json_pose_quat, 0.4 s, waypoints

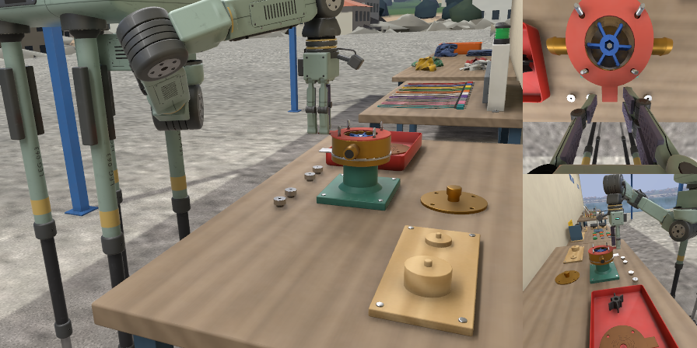R 580 12 152, 0 0 -100, 0 -100 0, 42. Base. Camera 900 -967 350, -41 86 -29, 91 42 -5
{"arm": {"position": [0.580, 0.012, 0.152], "rotation": [0.001, 1.000, 0.001, 0.000], "gripper": 0.042}, "base": [0.000, 0.000, 0.000]}

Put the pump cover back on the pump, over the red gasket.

{"arm": {"position": [0.633, 0.012, 0.203]}}
